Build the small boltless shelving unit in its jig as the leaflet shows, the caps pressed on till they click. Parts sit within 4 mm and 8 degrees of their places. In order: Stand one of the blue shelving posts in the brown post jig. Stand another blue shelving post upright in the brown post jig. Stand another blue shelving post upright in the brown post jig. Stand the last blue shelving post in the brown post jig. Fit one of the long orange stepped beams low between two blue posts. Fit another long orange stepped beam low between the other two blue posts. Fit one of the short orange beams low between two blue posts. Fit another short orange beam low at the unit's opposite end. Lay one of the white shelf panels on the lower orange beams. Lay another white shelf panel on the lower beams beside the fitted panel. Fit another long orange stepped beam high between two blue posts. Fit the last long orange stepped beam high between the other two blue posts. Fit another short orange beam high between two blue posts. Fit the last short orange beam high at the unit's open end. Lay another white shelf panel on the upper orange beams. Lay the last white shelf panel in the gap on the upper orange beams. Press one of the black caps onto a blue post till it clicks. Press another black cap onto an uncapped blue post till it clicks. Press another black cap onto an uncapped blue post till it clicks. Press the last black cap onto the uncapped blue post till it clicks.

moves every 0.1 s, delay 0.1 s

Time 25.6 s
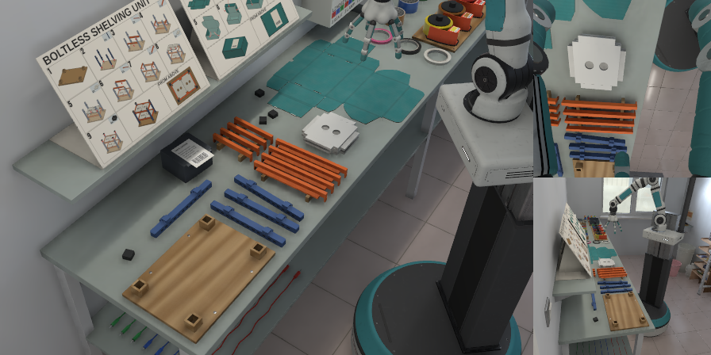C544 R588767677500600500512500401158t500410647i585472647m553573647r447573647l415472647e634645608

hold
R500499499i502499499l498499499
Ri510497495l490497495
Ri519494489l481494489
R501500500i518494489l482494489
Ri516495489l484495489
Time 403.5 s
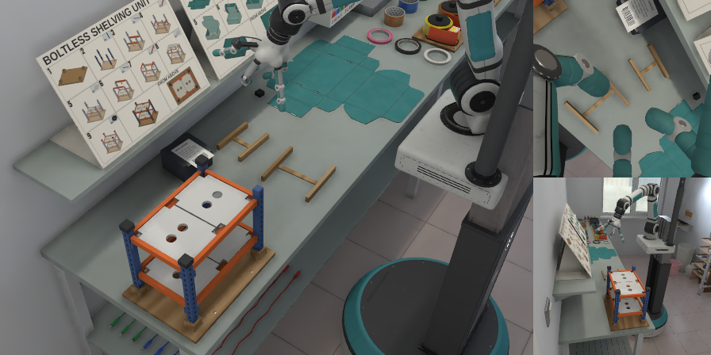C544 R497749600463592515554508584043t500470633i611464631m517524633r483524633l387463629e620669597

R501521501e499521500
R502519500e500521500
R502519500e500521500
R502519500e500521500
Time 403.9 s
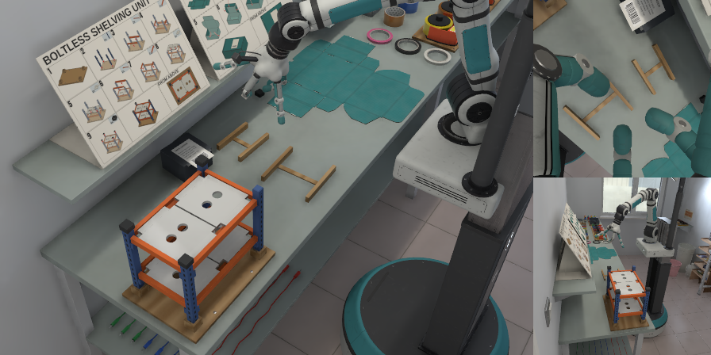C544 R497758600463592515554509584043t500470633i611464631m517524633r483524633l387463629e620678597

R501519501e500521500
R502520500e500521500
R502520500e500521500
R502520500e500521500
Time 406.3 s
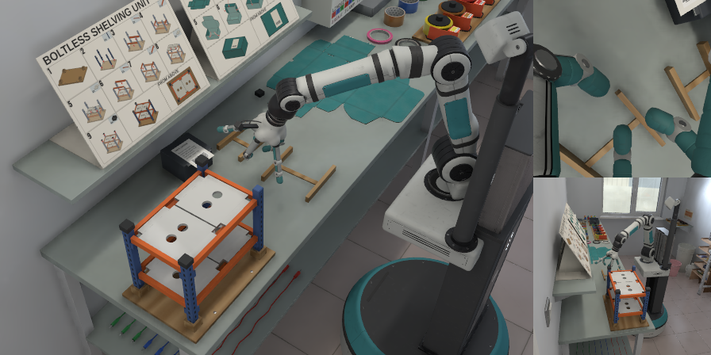C544 R497812600463592515554508584043t500470633i611464631m517524633r483524633l387463629e620732597

R501520500e500521500
R501520500e500521500
R501520500e500521500
R502519501e500521500
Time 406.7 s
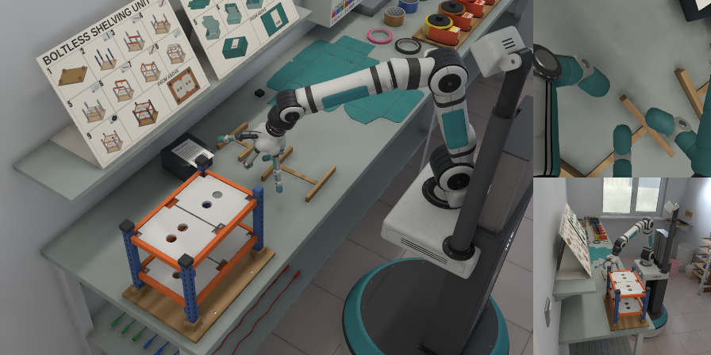C544 R497820600463592515554509584043t500470633i611464631m517524633r483524633l387463629e620739597

R502520501e500521500
R501520500e500521500
R501517500e500521500
R501514500e501521500
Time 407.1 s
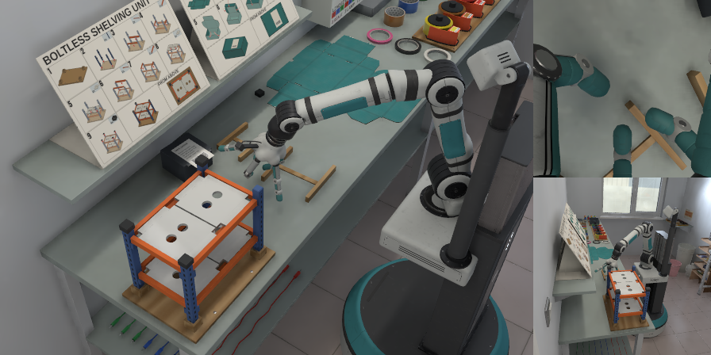C544 R497830600463592515554508584043t500470633i611464631m517524633r483524633l387463629e620750597

R501511500e501516500
R501507500e500510500
R501503500e500505500
hold
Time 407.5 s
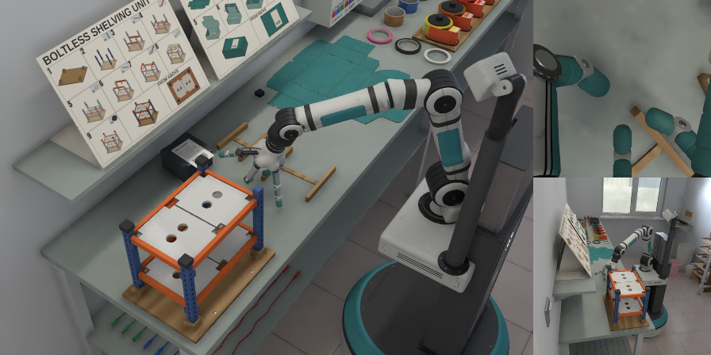C544 R497834600463592515554508584043t500470633i611464631m517524633r483524633l387463629e620755597

hold
R501500501
R501503501
R501507500e500507500
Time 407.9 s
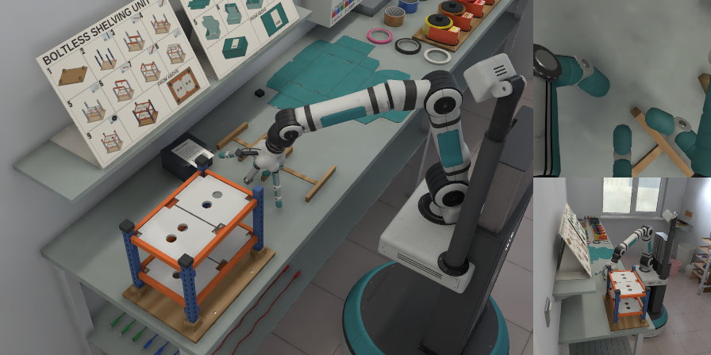C544 R497835600463592515554508584043t500470633i611464631m517524633r483524633l387463629e620755597

R502510500e500512500
R502507500e501510500
hold
hold
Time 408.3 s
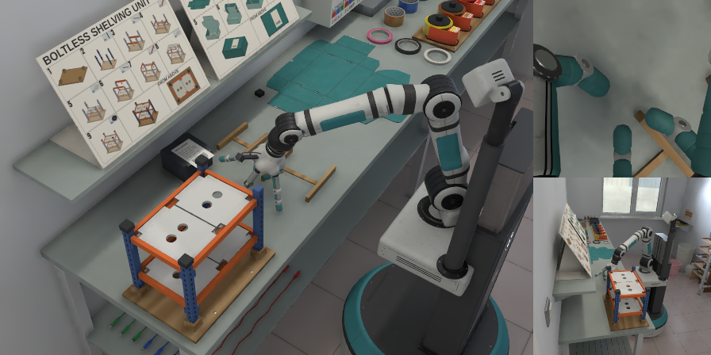C544 R498838600463592515554509584043t500470633i611464631m517524633r483524633l387463629e621759597

hold
hold
R503497516498505501500
R505495533495510502500
R507494549492514503500
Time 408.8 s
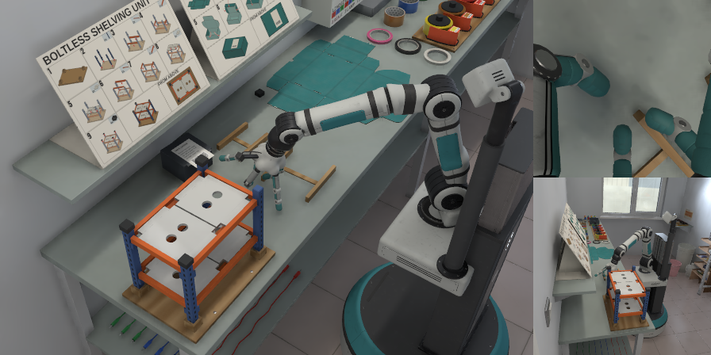C544 R498838604463592515558511581043t500470633i611464631m517524633r483524633l387463629e622758598

R508494557491517504500
R509495562491519504500
R509496562491519504500
R508497562492519504500
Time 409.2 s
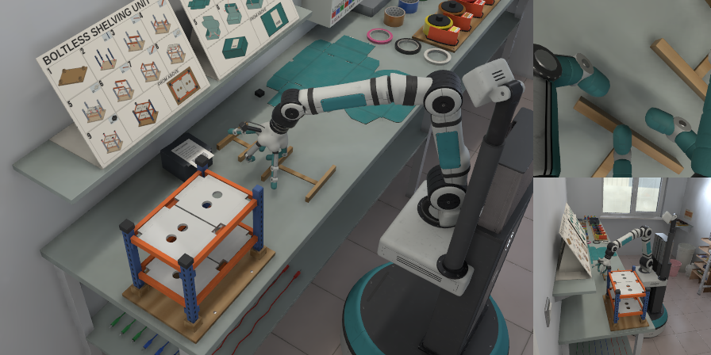C544 R501836628461591512575524561043t500470633i611464631m517524633r483524633l387463629e623758603

R507499562492519503500
R507502562493519504500
R506504562493519504500
R506504562494518504500
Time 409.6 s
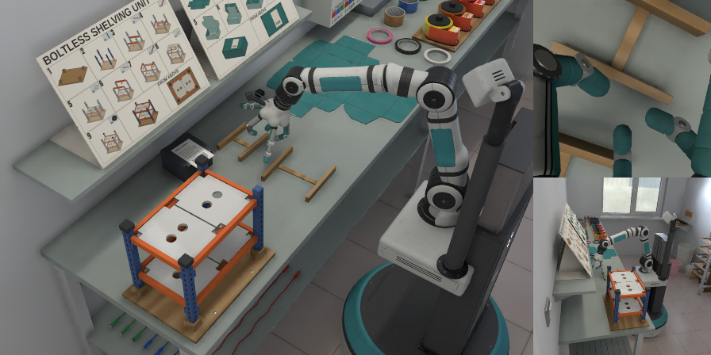C544 R503836655460591512587535535043t500470633i611464631m517524633r483524633l387463629e620760609

R506506562494518504500
R505507562494518505500
R505507562493518505500
R504508561493518504500
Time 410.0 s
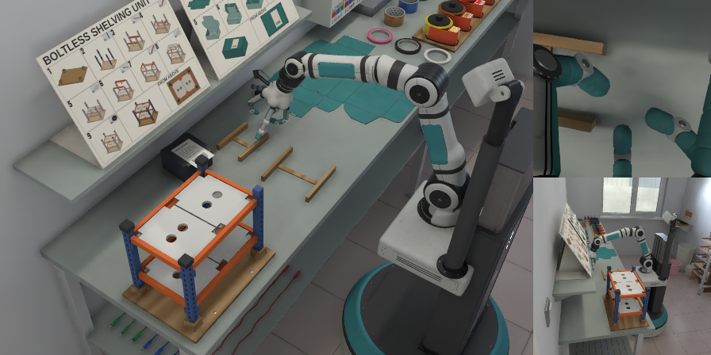C544 R505839682457589513590542507043t500470633i611464631m517524633r483524633l387463629e613764619

R504509561494518504500
R502510560494518502500
R501510557494516501500
R499509546495512498500
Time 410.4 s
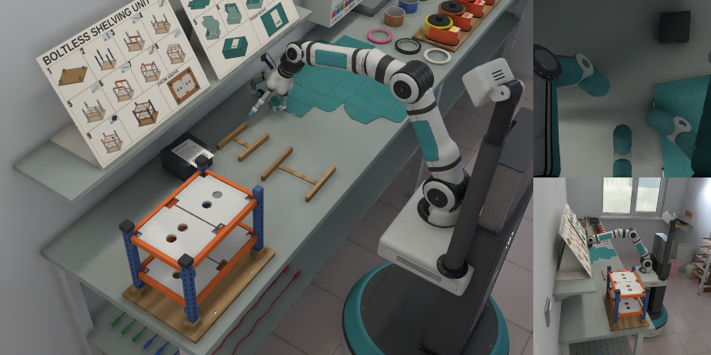C544 R505843705457589515587545481043t500470633i611464631m517524633r483524633l387463629e608770630

R499506533496509497500
R499502517498505498500
hold
hold
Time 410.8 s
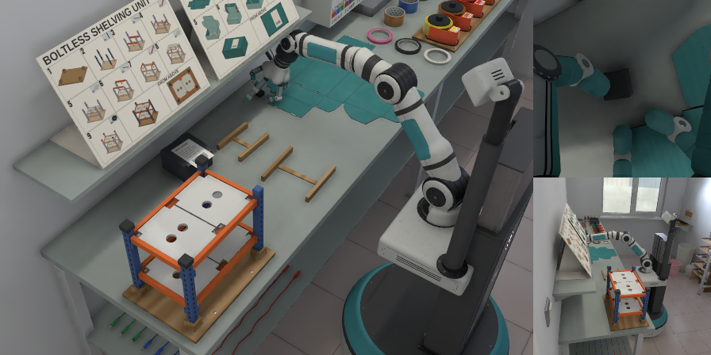C544 R505846720463592514585540466043t500470633i611464631m517524633r483524633l387463629e601779640

hold
hold
hold
R500499500
R500499499
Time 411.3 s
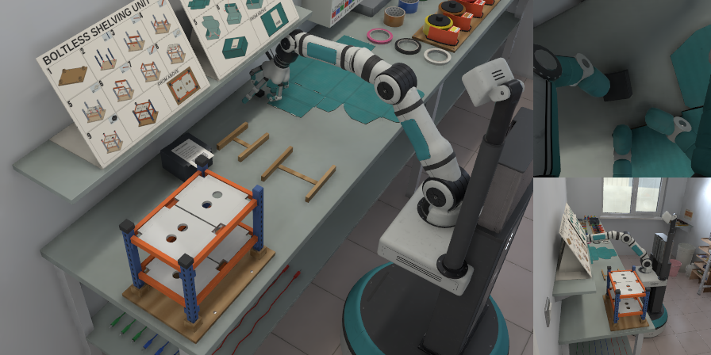C544 R504846720462591515585540467043t500470633i611464631m517524633r483524633l387463629e601779640

R500499499
hold
hold
hold
R495502503498500496500
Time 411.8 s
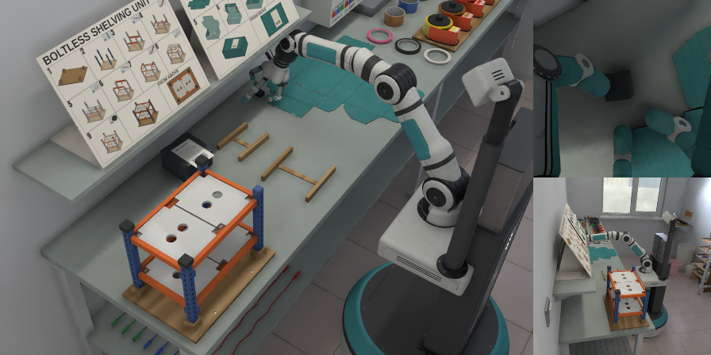C544 R504846720462591515585540467043t500470633i611464631m517524633r483524633l387463629e601779640

R490505505497500492500
R490508505496500490500
R494505503497500492500
R498503501498500494500
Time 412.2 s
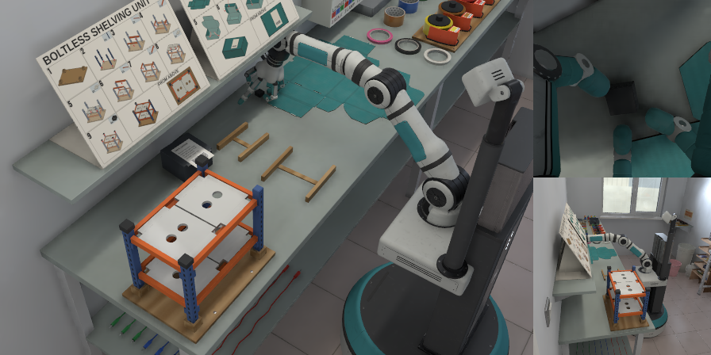C544 R501848722473596510589529465043t500470633i611464631m517524633r483524633l387463629e592791646

R500501499499500496500
R501500499499500498500
hold
hold
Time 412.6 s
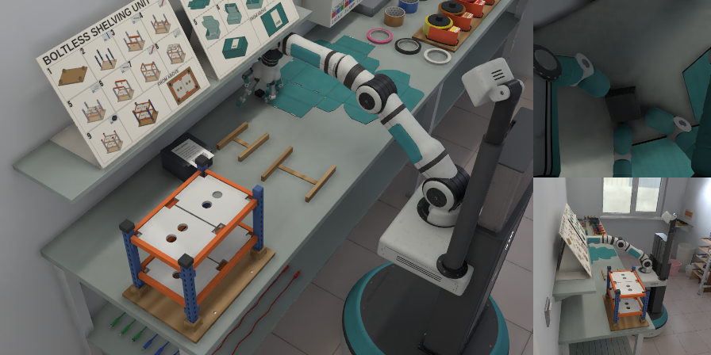C544 R500849721478597509590524465043t500470633i611464631m517524633r483524633l387463629e590794647

R501499500t500503500m499498500r501498500
Rt500506500m497495500r503495500
Rt500509500m495493500r505493500
Rt500511500m493491500r506491500
Rt500511500m493491500r507491500
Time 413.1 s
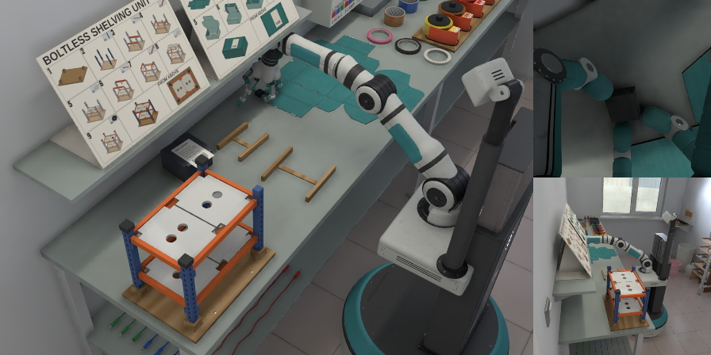C544 R500849722478597509590524465031t500477633i611464631m514519633r486519633l387463629e590794648

Rt500500499m499499499r501499499l501500500
Rt500502496i500500499m498498496r502497496l502501502
Rt500504494i497501503m497497495r504496494l505502505
Ri494502505l506502505
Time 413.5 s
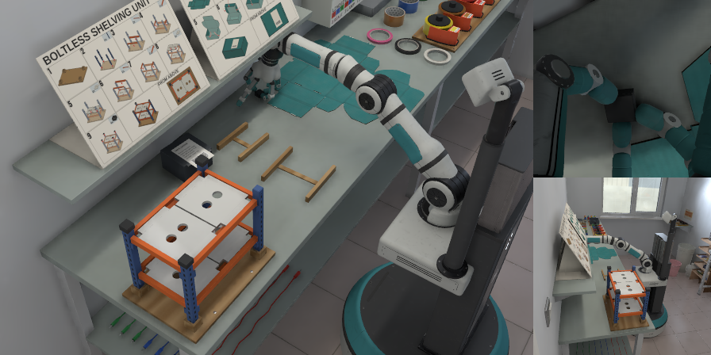C544 R500849722478597509590524465025t500479632i610464632m512516633r487517633l388463630e590794648

Ri494502505m497497498l506502505
Ri494502504l506502505
Ri494502504l506502505
Rl506502504
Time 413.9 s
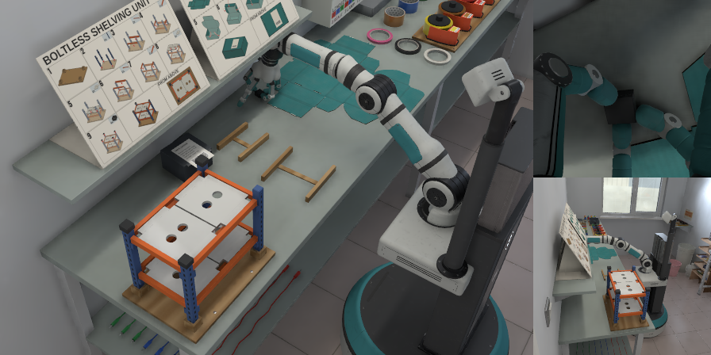C544 R500849722478597509590524465025t500480632i602467638m512516633r487517633l395466636e590794648

R501498500501500502500i494502504l506502504
R501496500502500505500i493502504l504501503
R502494499503500507500l506502504
R503494499503500507500l504501503
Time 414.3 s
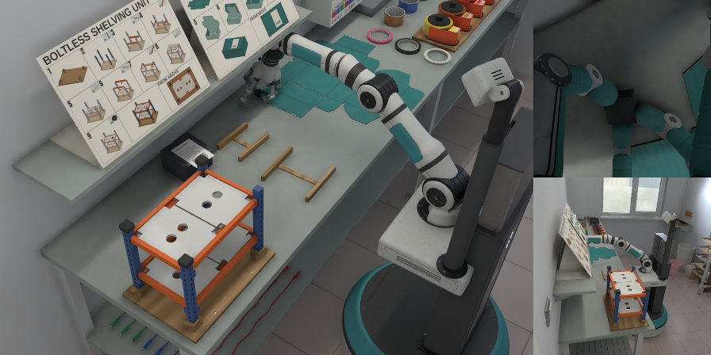C544 R500849722475596510590527465025t500480632i597469642m512516633r487517633l401468640e591791646

R504494499503500507500i497501502l501500500
R505494498502500507500i496501502
R505495498i497501501l497499498
hold
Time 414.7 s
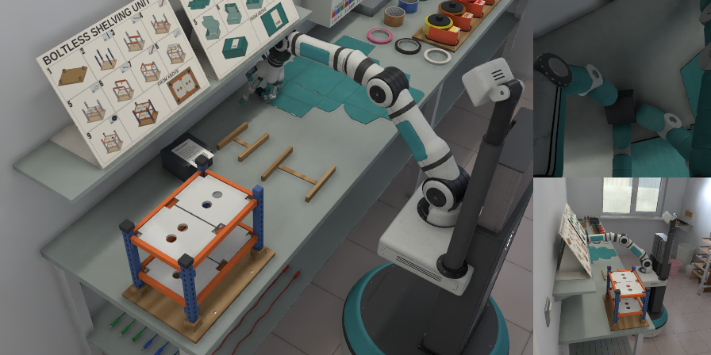C544 R501846721464592514586538466025t500480632i591470645m512516633r487517633l406469644e598782642

Ri499501500
hold
hold
hold
hold
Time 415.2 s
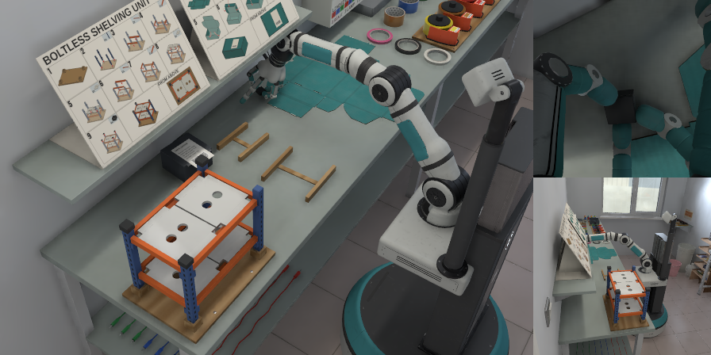C544 R501846721464592514586538466025t500480632i589471645m512516633r487517633l401467640e598783642

hold
Rt500504498m496498497r504495496
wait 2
R503497486502495504500
R505494469504488506500
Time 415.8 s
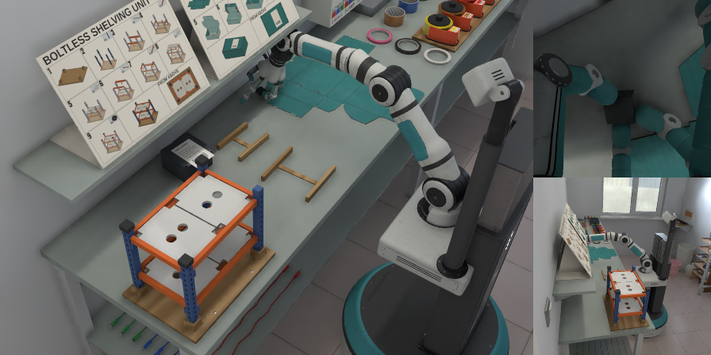C544 R501846719462591514586540469025t500480632i589471645m512516632r487517633l401467640e599780640

R507488452506483506500
R507486443507479503500
R506484438507477500500
R504483437507477498500
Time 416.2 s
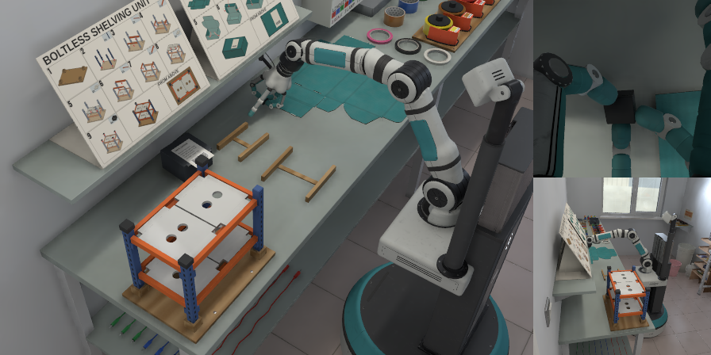C544 R504840696454588510589547499025t500480632i589471645m512516632r487517633l401467640e610767626

R502484436508477496500
R502485435509477495500
R501487435510477495500
R501489435510476495500
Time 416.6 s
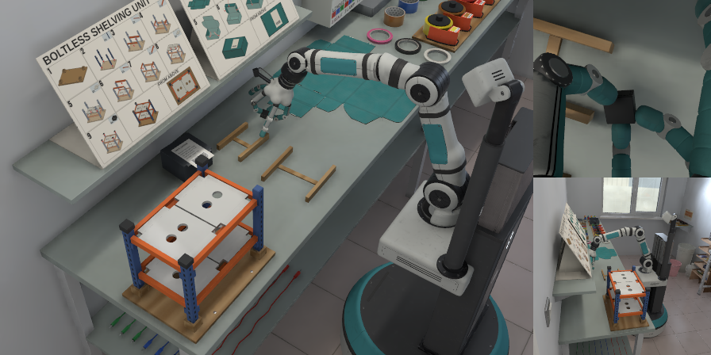C544 R505835668456590508585539535025t500480632i589471645m512516632r487517633l401467640e619761613

R501492435510476495500
R500493436510476495500
R498497436511475495500
R497501435512475496500
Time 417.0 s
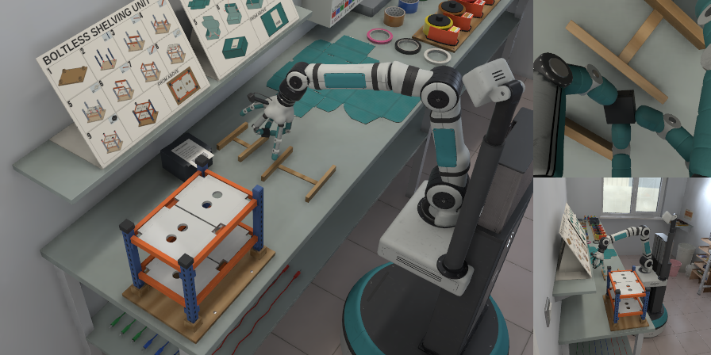C544 R504832640460591508568524569025t500480632i589471645m512516632r487517633l401467640e625758604

R495503435513474496500
R494504435514474496500
R493505437513475496500
R494504440512477495500
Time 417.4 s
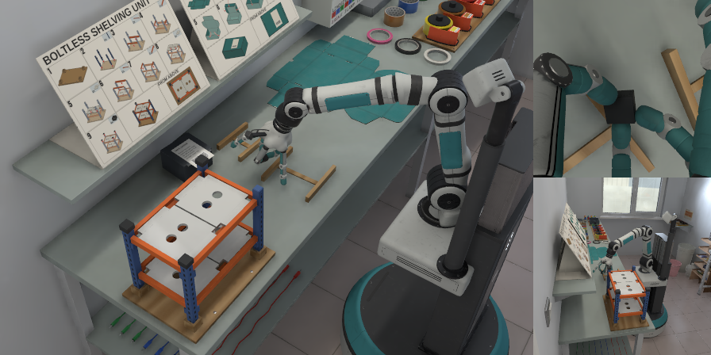C544 R502834616462592512542506591025t500480632i589471645m512516632r487517633l401467640e626758600

R495502452510481496500
R497501466507486497500
R499500483503493499500m497498499
hold
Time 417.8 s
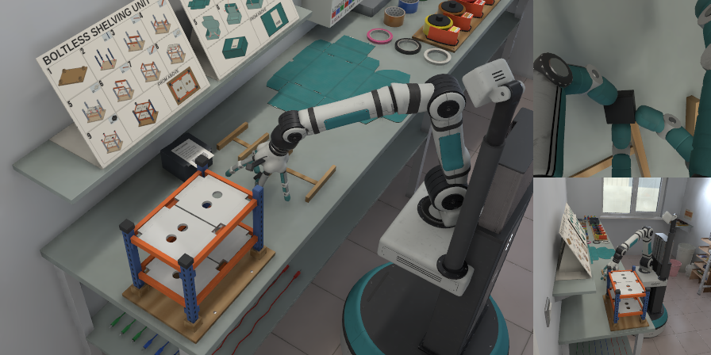C544 R500836597464592515518491598025t500480632i589471645m512516632r487517633l401467640e623758597

R501499501499500500500
hold
hold
hold
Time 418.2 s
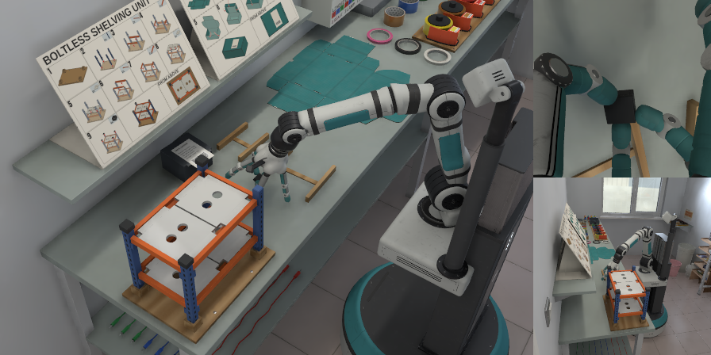C544 R500836597464592514517492598025t500480632i589471645m512516633r487517633l401467640e623758596

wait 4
R501498501
R501495501e500495500
R502490501e500490500
R502486500e500486500
R501482500e499483500
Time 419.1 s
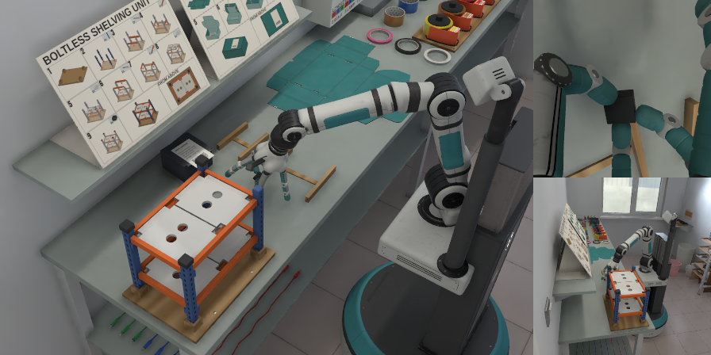C544 R500833597464592514517492598025t500480632i589471645m512516633r487517633l401467640e623755596

R501478500e499480500
R501474500e500479500
R501473500e500479500
R501476500e500479500
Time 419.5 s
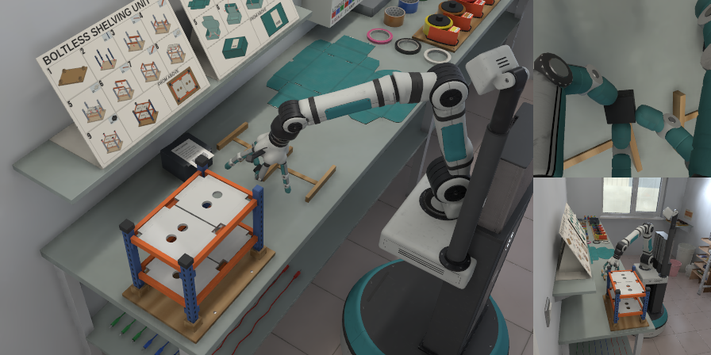C544 R500823597464592514517492598025t500480632i589471645m512516633r487517633l401467640e623746596

R501479501e499479500
R501479501e499479500
R501478501m498498498r506495495e500479500
R502477500e500479500
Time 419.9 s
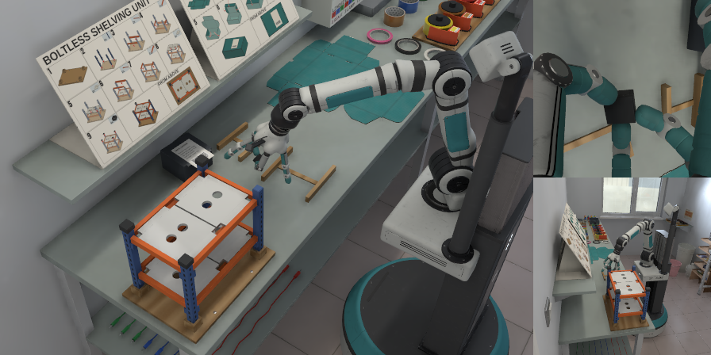C544 R500814597464592514517492598025t500480632i589471645m512516633r487517633l401467640e623737596

R502478500e500479500
R501478500e499479500
R501477500e499479500
R501478500e499479500
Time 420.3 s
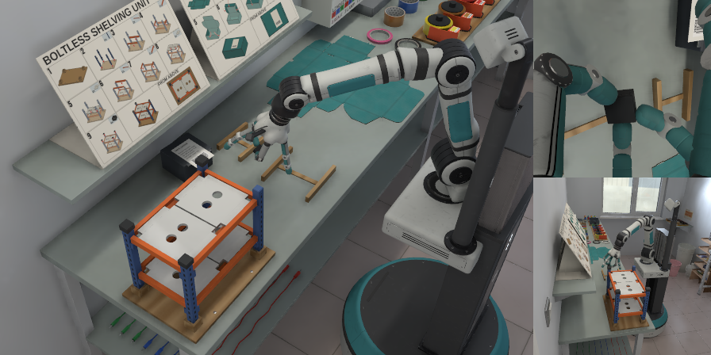C544 R500806597464592514517492598025t500480632i589471645m512516633r488517632l401467640e623730596

R501477501e500479500
R501479501e499479500
R502478500e500479500
R502479500e499479500
